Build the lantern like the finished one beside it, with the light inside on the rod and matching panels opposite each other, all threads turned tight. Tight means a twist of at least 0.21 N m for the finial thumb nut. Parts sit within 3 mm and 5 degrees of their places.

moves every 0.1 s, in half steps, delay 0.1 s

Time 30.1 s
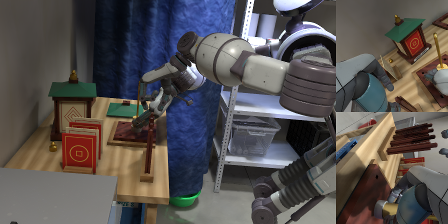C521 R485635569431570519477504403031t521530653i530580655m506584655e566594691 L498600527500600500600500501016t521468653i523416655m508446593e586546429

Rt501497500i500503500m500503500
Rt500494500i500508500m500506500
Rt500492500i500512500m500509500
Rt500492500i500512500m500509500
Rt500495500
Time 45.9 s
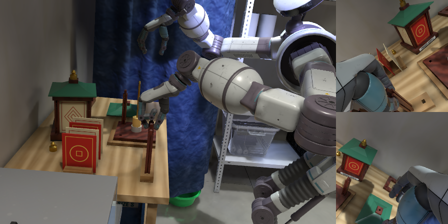C521 R491570628501600501400501498055t521520653i530596655m506596655e572573712 L498613514500600500600500502002t521457653i524424655m509446590e598566425

Lt501491498m500500496
Lm500500496
Lm500500496
L500496500
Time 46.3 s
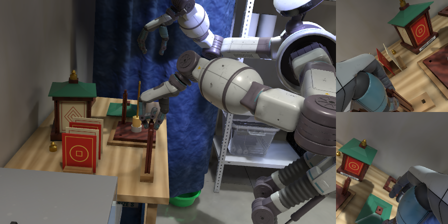C521 R491570628501600501400501498055t521520653i530596655m506596655e572573712 L498613514500600500600500502001t521457653i524424655m509446585e598566425

L500480500m500500496
L501464504
L503462528
L506468556m500499498
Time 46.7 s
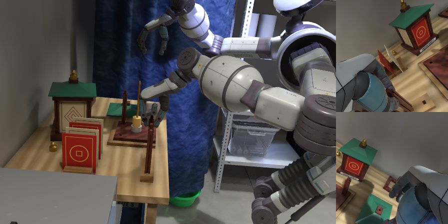C521 R491570628501600501400501498055t521520653i530596655m506596655e572573712 L498609515500600500600500502001t521457653i524424655m509446581e596563425

L511478583
L512486599500498500500e413370538
L513490607500496500500e402366554
L514492609
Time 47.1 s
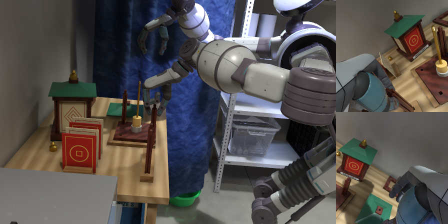C521 R491570628501600501400501498055t521520653i530596655m506596655e572573712 L501604535500600499600500503002t521457653i524424655m509445579e580539432

L515492609500498498500
L515492607
L511492608500498500500
L507492608e414424609
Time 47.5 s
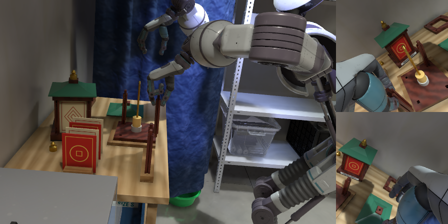C521 R491570628501600501400501498055t521520653i530596655m506596655e572573712 L504603554500600499600500505002t521457653i524424655m509445579e560516451

L497492608500498500500e418438610
L487494606
L470502595502498500500
L462512580
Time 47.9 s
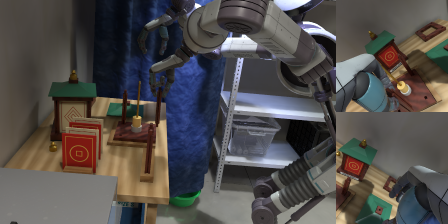C521 R491570628501600501400501498055t521520653i530596655m506596655e572573712 L502602576500600498600500506002t521457653i524424655m509445579e544504474

L468524550
L484530523
L495520505
L500508498
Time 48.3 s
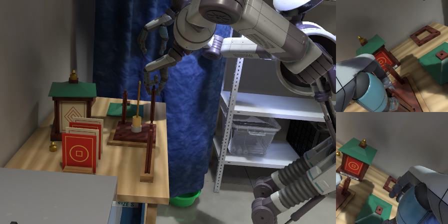C521 R491570628501600501400501498055t521520653i530596655m506596655e572573712 L497607585501600499600499507002t521457653i524424655m509445579e538504483

hold
hold
Lt502491497m500499499
L500500500500498500500
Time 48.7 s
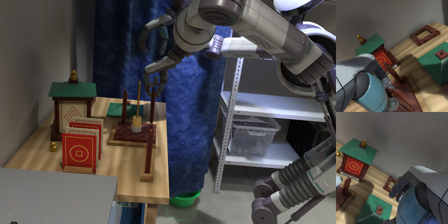C521 R491570628501600501400501498055t521520653i530596655m506596655e572573712 L497607585500600499600500506002t521457653i524424655m509445579e538505483

hold
hold
hold
hold
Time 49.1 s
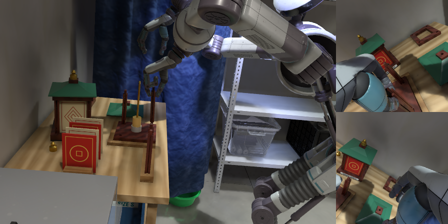C521 R491570628501600501400501498055t521520653i530596655m506596655e572573712 L497607585500600499600500507003t521457653i524424655m509444578e538505483

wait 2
L500500500500502502500
L502500498501504506500
L504502497503504508500
L504506497
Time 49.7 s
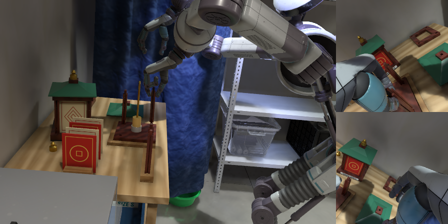C521 R491570628501600501400501498055t521520653i530596655m506596655e572573712 L497607585497600500600503505002t521457653i524424655m509444578e538505482

L502510500
L500512500
L500512502
L500514500
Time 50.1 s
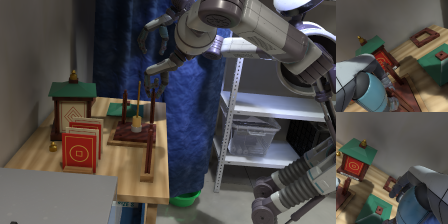C521 R491570628501600501400501498055t521520653i530596655m506596655e572573712 L497609585496600501600504505002t521456653i524424655m509444578e538506482

L500498500
hold
hold
hold
